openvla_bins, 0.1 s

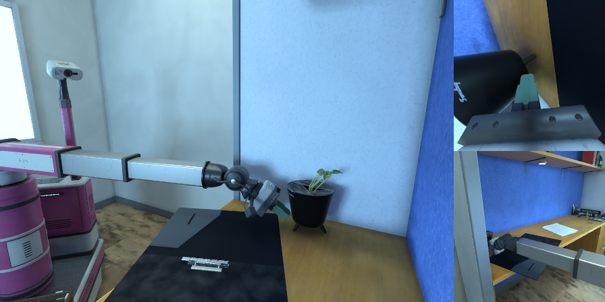R 179 191 722, 80 58 -14, -51 79 33, 0. Camera 1128, -1 -98 -20

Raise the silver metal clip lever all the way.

132 128 127 128 128 128 0
